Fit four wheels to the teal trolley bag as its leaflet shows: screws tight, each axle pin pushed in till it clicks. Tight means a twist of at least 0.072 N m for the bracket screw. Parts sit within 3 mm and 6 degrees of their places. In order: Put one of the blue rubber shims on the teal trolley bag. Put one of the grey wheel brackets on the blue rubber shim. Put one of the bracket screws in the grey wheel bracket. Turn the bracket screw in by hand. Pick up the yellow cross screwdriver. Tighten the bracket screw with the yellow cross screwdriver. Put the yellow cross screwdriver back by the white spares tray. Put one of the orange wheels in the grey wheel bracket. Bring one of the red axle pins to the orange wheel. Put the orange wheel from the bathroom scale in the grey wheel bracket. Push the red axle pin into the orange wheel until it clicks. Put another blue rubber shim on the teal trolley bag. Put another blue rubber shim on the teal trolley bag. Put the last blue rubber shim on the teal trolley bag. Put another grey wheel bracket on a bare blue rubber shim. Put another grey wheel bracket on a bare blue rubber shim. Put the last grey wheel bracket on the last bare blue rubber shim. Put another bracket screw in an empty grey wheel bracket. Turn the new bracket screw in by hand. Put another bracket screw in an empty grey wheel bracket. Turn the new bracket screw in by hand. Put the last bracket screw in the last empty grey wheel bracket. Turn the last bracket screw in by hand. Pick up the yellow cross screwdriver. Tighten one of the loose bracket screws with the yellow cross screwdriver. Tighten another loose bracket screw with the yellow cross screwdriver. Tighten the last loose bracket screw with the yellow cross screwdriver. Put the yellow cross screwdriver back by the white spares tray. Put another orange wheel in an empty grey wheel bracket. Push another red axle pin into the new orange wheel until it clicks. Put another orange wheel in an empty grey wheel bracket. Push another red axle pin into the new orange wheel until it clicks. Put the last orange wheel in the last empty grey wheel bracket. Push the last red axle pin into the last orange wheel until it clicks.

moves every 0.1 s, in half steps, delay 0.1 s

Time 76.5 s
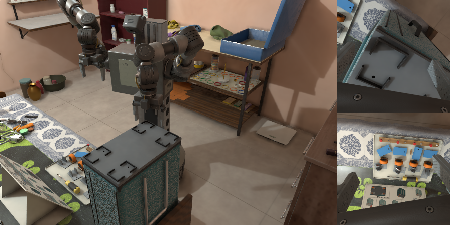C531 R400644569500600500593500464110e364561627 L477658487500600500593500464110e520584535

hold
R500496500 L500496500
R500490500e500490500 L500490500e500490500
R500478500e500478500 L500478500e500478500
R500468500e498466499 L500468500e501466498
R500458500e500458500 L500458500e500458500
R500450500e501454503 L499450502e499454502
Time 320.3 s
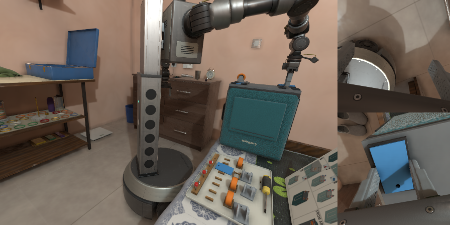C517 R672516474504600505447506416045e626427432 L493573632500600499595500532110e465451653

R500512500488500506500
hold
hold
R500500500
hold
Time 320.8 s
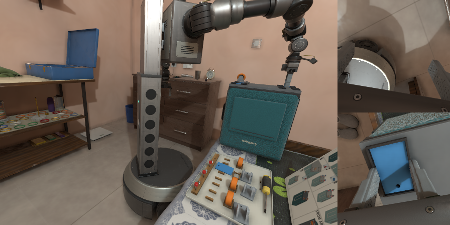C517 R672518474501600500447500415045e626428437 L494573632500600499595500532110e465451653

R500500500499500502500
hold
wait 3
R500500500500500500511
hold
hold
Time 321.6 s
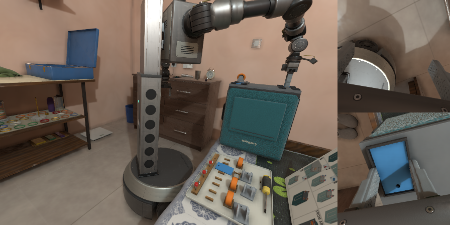C517 R672518474501600499447499415045e626428438 L494573632500600499595500532110e465451653

hold
R500498500
R500482500
R495462496
R470454476504502508500
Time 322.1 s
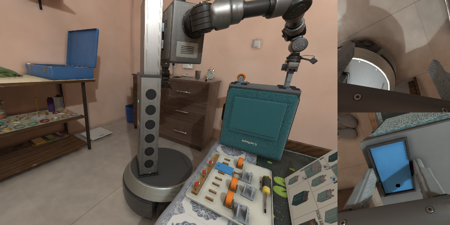C517 R672515474501600499447499415056e626426437 L494573632500600499595500532110e465451653

R442458453509502519500
R420468433511502525500
R408476426513500527500
R403484425511500525500e470490387
R399492425510502524500e465496391
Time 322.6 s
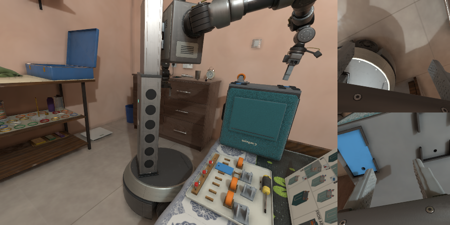C517 R655507461485599507446498416056e621421414 L494573632500600499595500532110e465451653

R398500426509502521500
R395510427508502520500
R401518429507502517500
R402528431506502516500
R404536435503500512500
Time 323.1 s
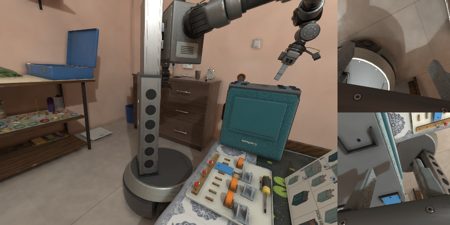C517 R630509443470594514445495417056e610426387 L494573632500600499595500532110e465451653

R404544438503500510500e450536422
R406554442503502507500e446538424
R411562446503502507500
R414572448
R421578453
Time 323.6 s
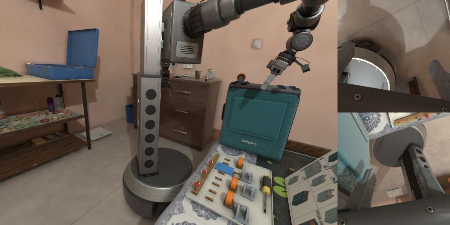C517 R607522428463592517445493417056e597437369 L494573632500600499595500532110e465451653

R426584459498502499500
R431590462496502495500e461554462
R439596466496502492500e464560471
R443602469496502492500e468562477 Le500498500
R451604472495502489500e475554484
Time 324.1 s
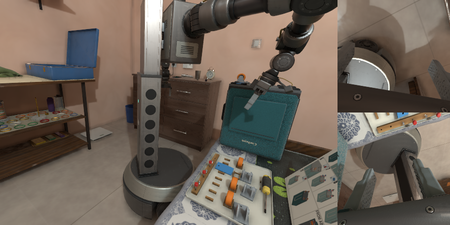C517 R590545419466593515444493418056e588451361 L494573632500600499595500532110e465450653

R456610476495502486500e486550495
R464610479492502484500e494550501
R468612482491502481500e500558510
R475616487491500479500
R481618489491502479500
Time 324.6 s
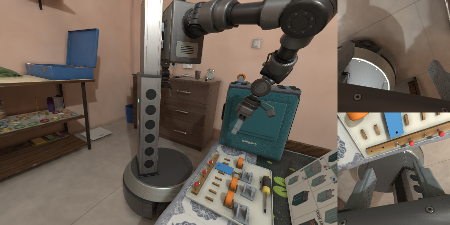C517 R580573413478597510442495419056e587466362 L494573632500600499595500532110e465451653

R490616490490502476500e502576524
R496612492490502473500
R498594496490500476500
R501572498492500480500
R503540500
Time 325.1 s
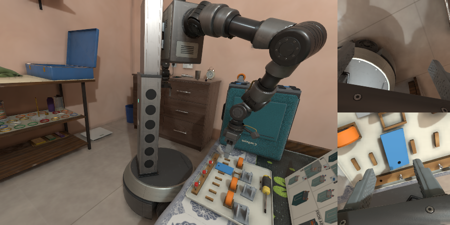C517 R577600411497600501440499420056e587483369 L494573632500600499595500532110e466451653

R503516500
hold
hold
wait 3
R500498503
hold
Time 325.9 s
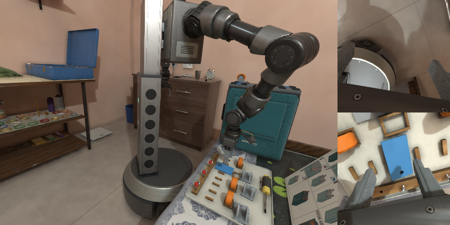C517 R578604411500600500440500420056e587485370 L494573632500600499595500532110e466451653

hold
hold
R496524502500500500488
R492548504
R493558503
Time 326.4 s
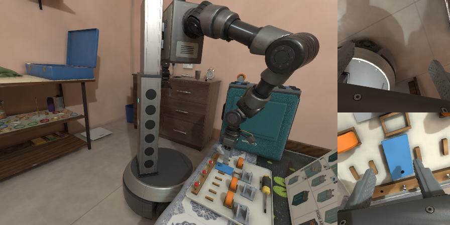C517 R577607412500600500440500420055e588488372 L494573632500600499595500532110e466451653

R497550500
R498538499
R500524500
R502510501
R504506505
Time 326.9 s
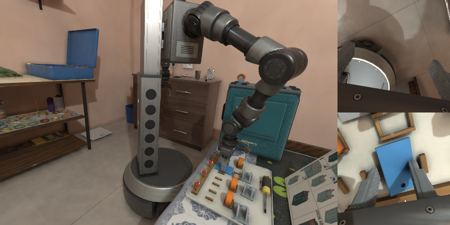C517 R576616412500600500440500420044e587494375 L494573632500600499595500532110e466451653

R506506509
R507506510
R507504510
hold
R507500510
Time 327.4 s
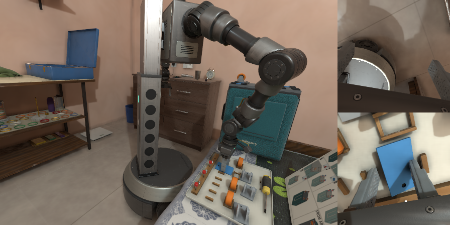C517 R577616412500600499440499420046e588494376 L494573632500600499595500532110e466451653

R506494509
R505490506
R500486500
R496472495e501478486
R491462491
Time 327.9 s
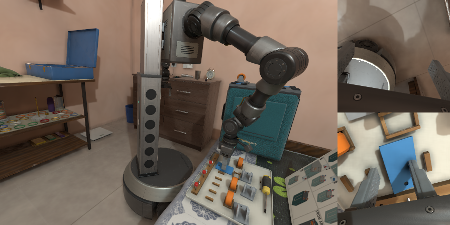C517 R577613413500600500440500420044e588492374 L494573632500600499595500532110e465451653

R494472491
hold
hold
R500500500
hold
R491506486
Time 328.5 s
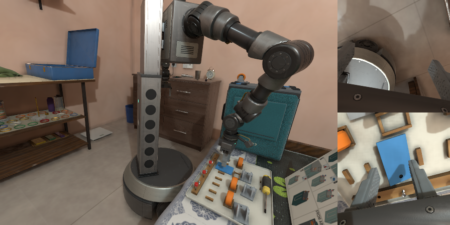C517 R576609412500600500440500420044e588489372 L494573632500600499595500532110e465451653

R476520465
R470528459500498500500
R480526476
R495516494
R500510500
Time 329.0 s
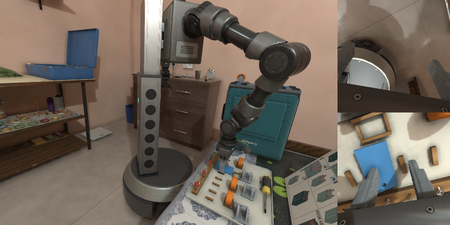C517 R572614406500600500441501419044e584491371 L494573632500600499595500532110e465451653

R500506503
R500506503
R503504507
R504504508
hold
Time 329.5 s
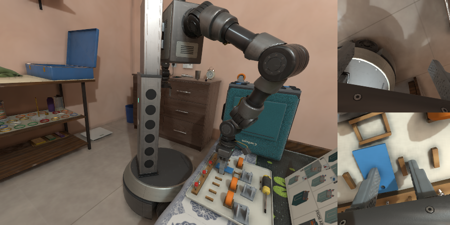C517 R572615406501600500441500419043e584492371 L494573632500600499595500532110e466451653

R504506508
hold
hold
R502504504
R503504507
R504504508
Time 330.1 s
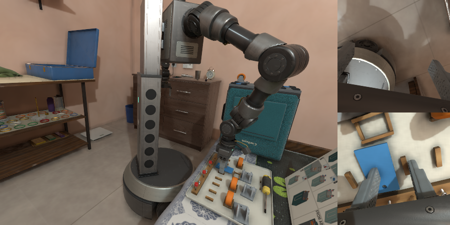C517 R572615407501600500441500419043e585492371 L494573632500600499595500532110e466451653

hold
R502504504
hold
hold
R502500504
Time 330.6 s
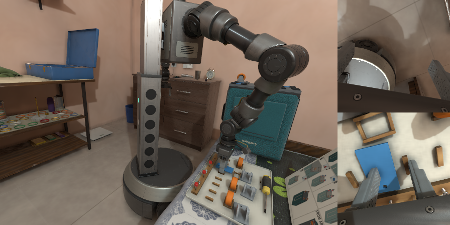C517 R573615407501600500441500419043e585492372 L494573632500600499595500532110e465451653

R502496504
R504488505
R509482509
R514484518
R516490522500498500500
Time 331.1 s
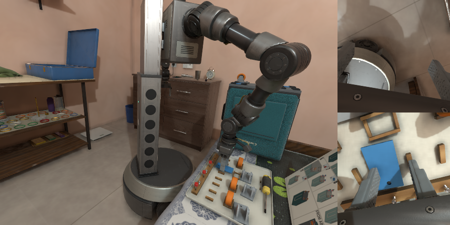C517 R574612410501600500441501419044e586490371 L494573632500600499595500532110e465451653

R513496517
hold
hold
hold
hold
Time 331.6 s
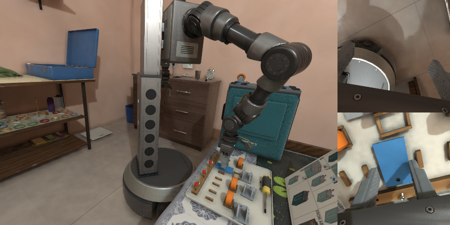C517 R576611412501600500442501419044e587491373 L494573632500600499595500532110e465451653

R500500500499500502509
hold
hold
hold
R500502500
R500510500500500497500
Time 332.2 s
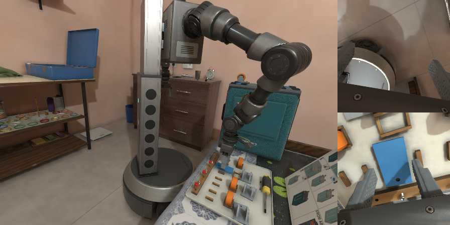C517 R576611412500600500442500419053e587491373 L494573632500600499595500532110e465451653

R500520500
R500522500
R500516500500498500500e506510512
R500508500
hold
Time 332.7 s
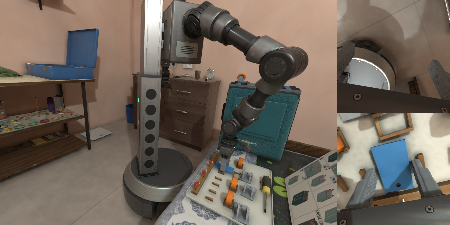C517 R576615412501600499442500418053e588493375 L494573632500600499595500532110e465451653

hold
R498500499
hold
R500500500500500500460
R500500500500500500460
R500500500500500500460
R500500500500500500460
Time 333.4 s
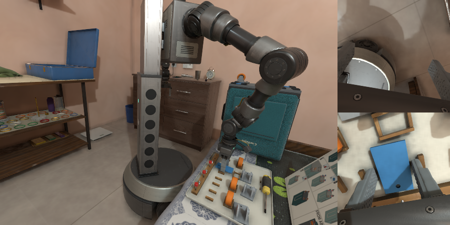C517 R576615412501600499442500418045e588494375 L494573632500600499595500532110e465451653

R500500500500500500490
R500500500500500500490
R500488500500500500490
R500466500
R503440500
R509420501
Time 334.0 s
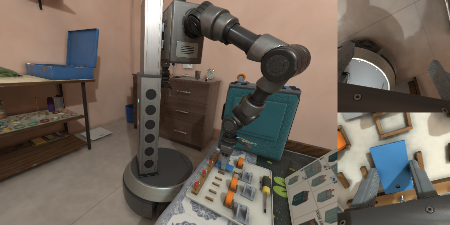C517 R576607412501600499442500418045e587489372 L494573632500600499595500532110e465451653

R515408503
R521398505
R524392508502500504500e504426474
R527392510504500508500e504428478
R529390514508500516500
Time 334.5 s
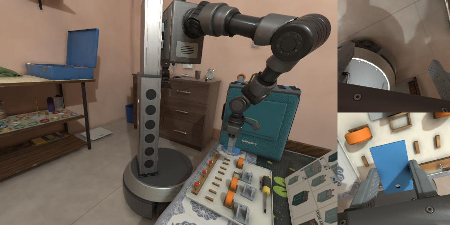C517 R581584413499600501442501418045e587472364 L494573632500600499595500532110e465451653

R531394515511500525500
R532392518515500531500
R535392520515498531500
R539394521513498527500
R544396522511500523500
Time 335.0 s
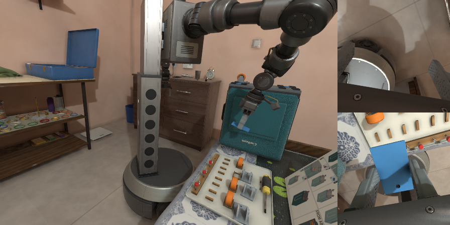C517 R591554418476596513444498418045e586458360 L494573632500600499595500532110e465451653

R548398525510500520500
R552398527510500517500e524460515
R558402529508498513500
R564406531506498509500e542450528
R567412534e546440536
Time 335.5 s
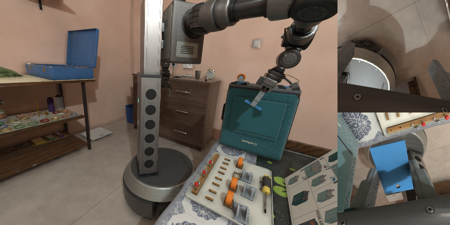C517 R603532424466592519444497417045e592449364 L494573632500600499595500532110e465451653

R575414537503500500500e544428544
R578422539501500496500e544424552
R582428540500500493500e542430555
R586436542497498490500e544436562
R592444544495498486500e542440565
